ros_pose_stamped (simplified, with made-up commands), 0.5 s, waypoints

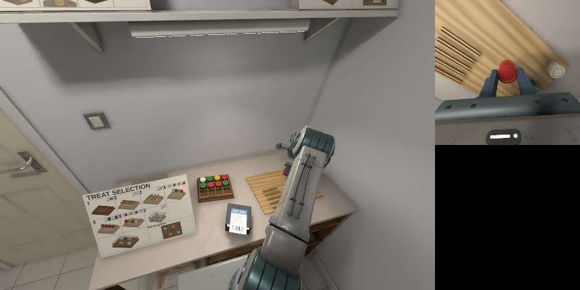R 549 -433 108, 0 -1 -100, 71 -70 1, 34. Base. Head -14 40. Camera 6 129 856, 74 -19 -64, -24 -97 0
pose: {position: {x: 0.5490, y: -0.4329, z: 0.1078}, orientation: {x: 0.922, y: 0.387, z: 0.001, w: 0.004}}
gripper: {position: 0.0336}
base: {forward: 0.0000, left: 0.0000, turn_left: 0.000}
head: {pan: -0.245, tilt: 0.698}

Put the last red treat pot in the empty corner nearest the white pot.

pose: {position: {x: 0.5535, y: -0.2331, z: 0.1090}, orientation: {x: 0.768, y: 0.640, z: 0.002, w: 0.003}}
gripper: {position: 0.0000}
